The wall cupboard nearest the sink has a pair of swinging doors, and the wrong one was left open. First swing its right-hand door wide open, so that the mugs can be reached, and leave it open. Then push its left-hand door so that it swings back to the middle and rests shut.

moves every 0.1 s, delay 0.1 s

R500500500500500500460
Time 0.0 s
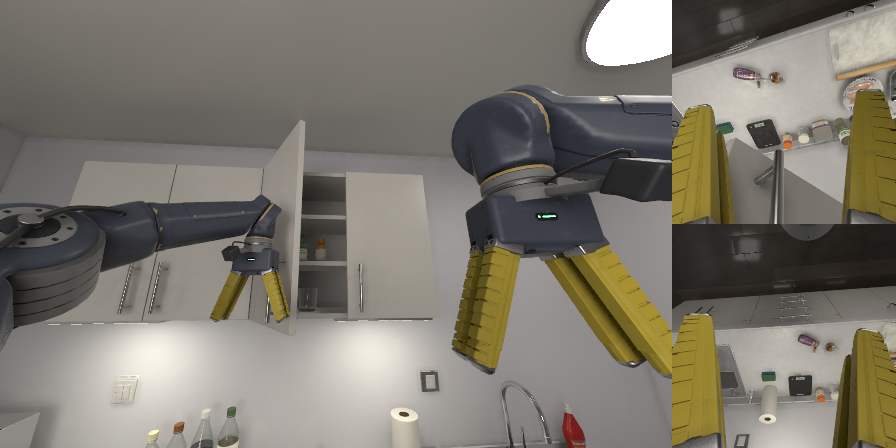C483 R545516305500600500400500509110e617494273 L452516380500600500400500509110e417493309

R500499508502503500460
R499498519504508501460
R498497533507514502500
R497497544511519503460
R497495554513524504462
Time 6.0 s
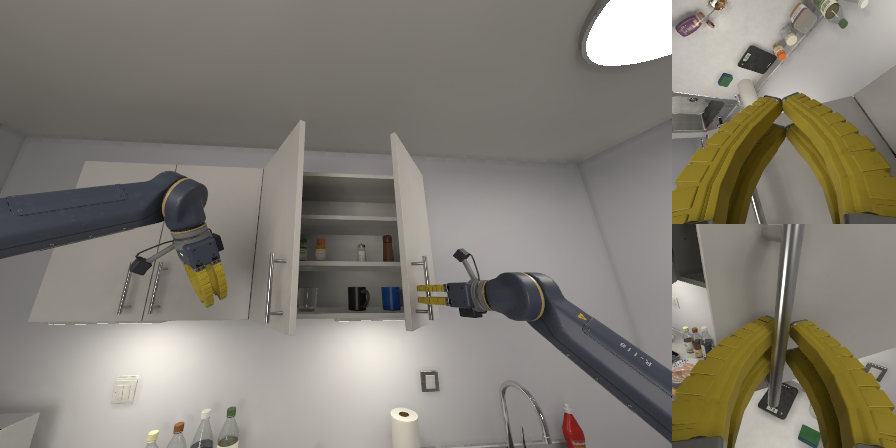C483 R563502411448500586586500552006e628567315 L426504386512577563427465558000e373505293

R555500483500494500500 L496496510515514501500
R558500487500494500500 L497496510515514501500
R558500492500494500500 L498497511514513502500
R558500496500494500500e511501488 L500498513514513502500
R557500501500494500500e506497494 L502498514515514502500
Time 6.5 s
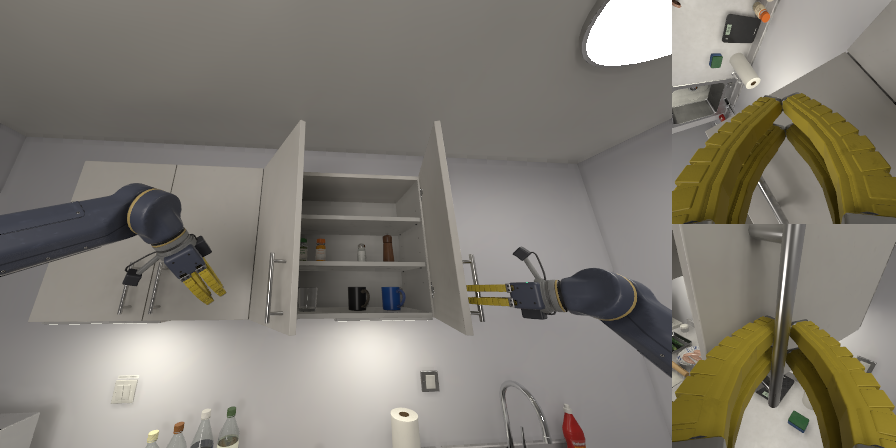C483 R592502405439500580580500561006e639569305 L425502392526560575443447562000e363516294

R556500505500495500500 L503499514515514501500
R550499507500496500500 L505499514515514501500
R542499509500497500500 L507500514515514502500
R532500509500497500500 L507500516515513502500
R524501508500498500500 L509501516514513501500
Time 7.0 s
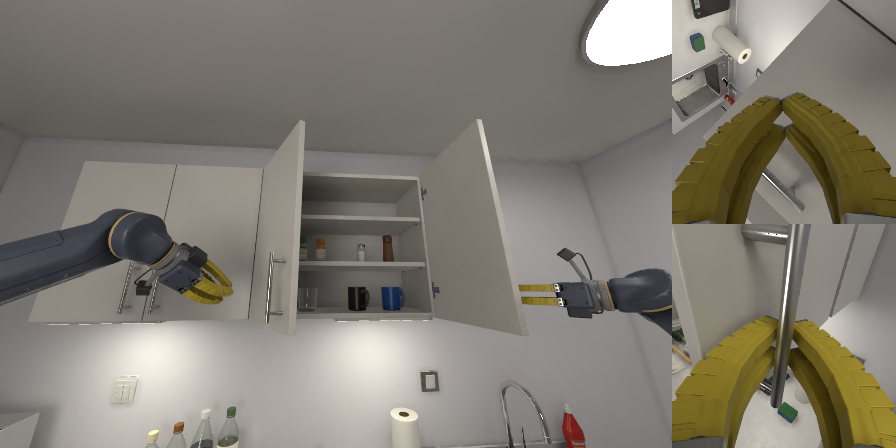C483 R615502409433500574574500567006e638562305 L428502399544541580460429558000e357527297

R517500506500499500500 L512502517514514501500
R510500504500500500520 L513502517515514502500
R504500502 L515503519515514502500
L516503518514513501500
L515503516512511501500
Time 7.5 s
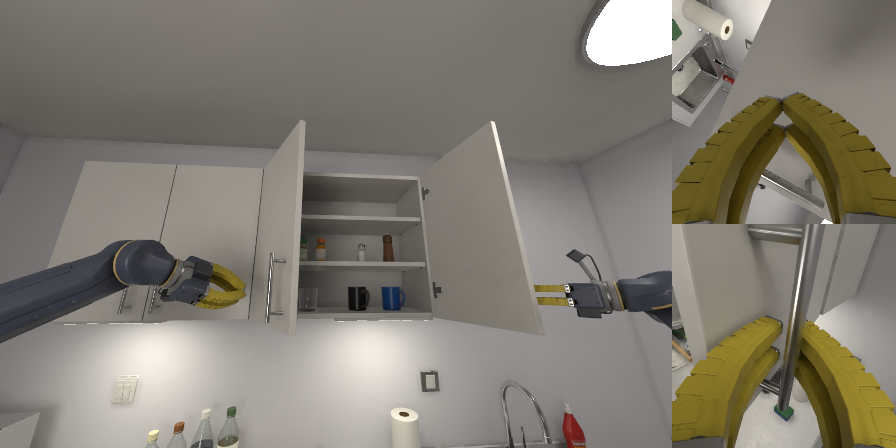C483 R620502410432499573573500568007e636559306 L435503408561523575476415546000e358537305

L511502512510509501500
L506501506e502505506
L502501502
hold
hold
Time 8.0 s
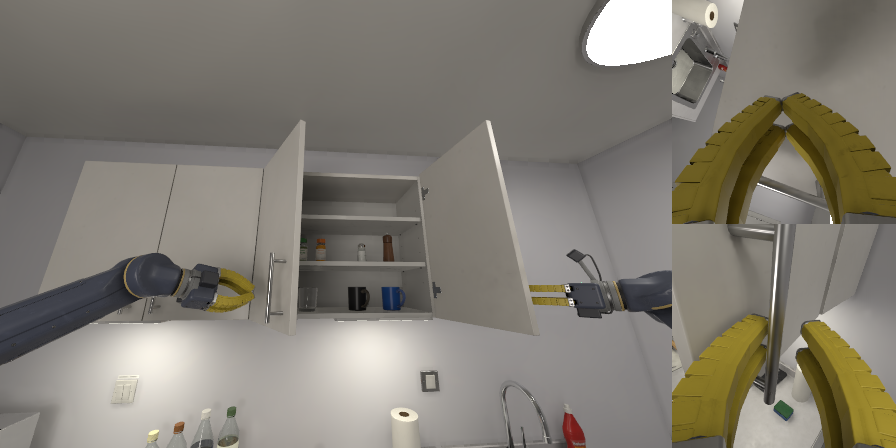C483 R620502410432499574574500568027e636559306 L438503411567517572480411540000e359540308

hold
hold
hold
R507500493 L511500508
R516500483 L521500515
R527501472500501500500 L526500517
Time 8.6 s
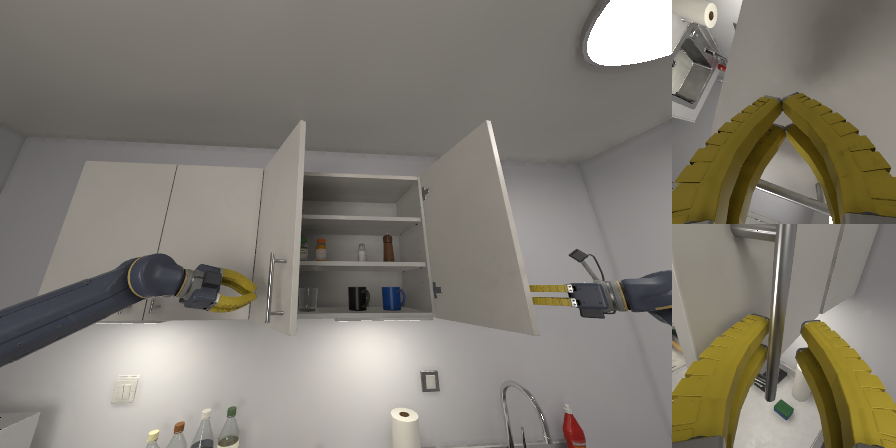C483 R623502407432499574574500568028e639559304 L442504414567518572480411541000e362539311

R531504464500504500500 L521499514
R527507459500509500500 L518499511501498500500
R523511458499514500540 L518500511501496500500
R519516456500514500540 L521500514500494500500
R515517455500511500540 L524500518500493500500
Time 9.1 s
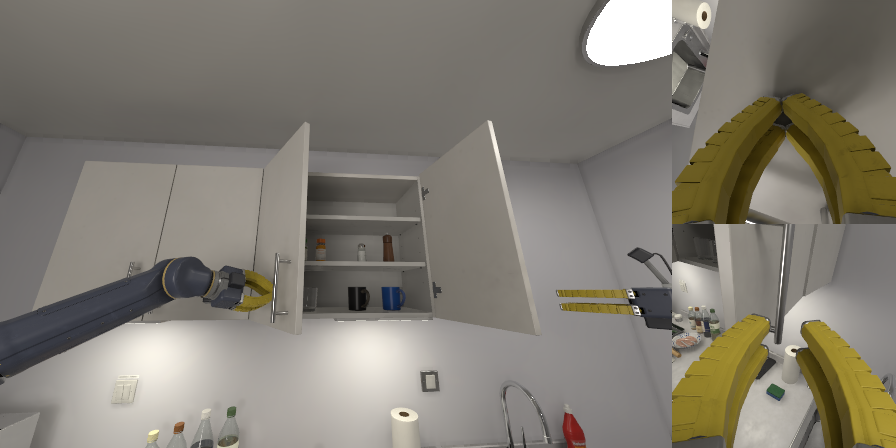C483 R636507387446500584584500554029e655572282 L452504421564517575478411539000e369535316

R511517461500506500540 L526500521500492500500
R508513470500502500540e513515468 L525500523500492500500
R505508483500500500540 L523500525500492500500
R502503494500499500540 L521500526500492500500
R500501500500499500540 L519500528500491500500e531486512
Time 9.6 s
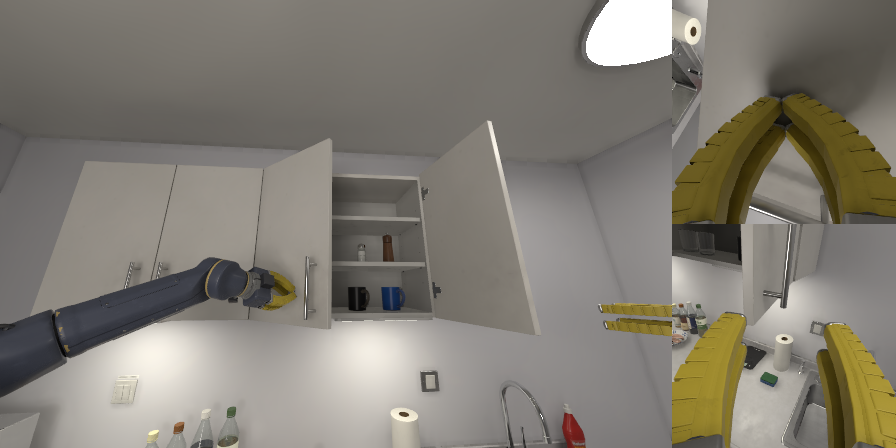C483 R640512374452500588588500548076e662579267 L464504433553517583473411536000e383529323

R500500501500500500534 L517499528500491500500e532487512
L515499529500491500500e534489513
L513501530500491500500
L512501532500491500500
L510501532500491500500
